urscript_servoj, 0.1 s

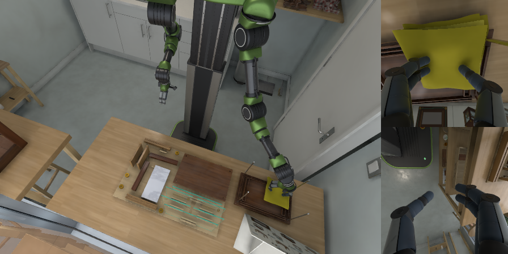R joints -10 -52 136 1 -106 3, 148 -208 959, 31 4 -95, 94 13 31, 42, tips 0 -30 146, 12 29 146, -12 29 146. L joints 44 27 50 -30 -46 -132, 477 662 877, 0 0 -100, 21 98 1, 55, tips 0 36 145, 12 -36 147, -12 -36 147. Torso joints 786. Base. Camera 985 217 2038, -54 -14 -83, -33 94 6
servoj([-0.1800, -0.9007, 2.3691, 0.0159, -1.8489, 0.0476]) # right
rq_move(171) # right
set_thumb([0.000, -0.030, 0.146]) # right
set_index([0.012, 0.029, 0.146]) # right
set_middle([-0.012, 0.029, 0.146]) # right
servoj([0.7726, 0.4746, 0.8780, -0.5163, -0.8051, -2.2976]) # left
rq_move(144) # left
set_thumb([0.000, 0.036, 0.145]) # left
set_index([0.012, -0.036, 0.147]) # left
set_middle([-0.012, -0.036, 0.147]) # left
set_torso([0.786])
set_base([0.000, 0.000, 0.0000])

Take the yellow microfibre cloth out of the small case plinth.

servoj([-0.1786, -0.9004, 2.3691, 0.0161, -1.8494, 0.0461]) # right
servoj([0.7715, 0.4839, 0.8401, -0.5327, -0.7804, -2.2745]) # left
set_thumb([0.000, 0.037, 0.145]) # left
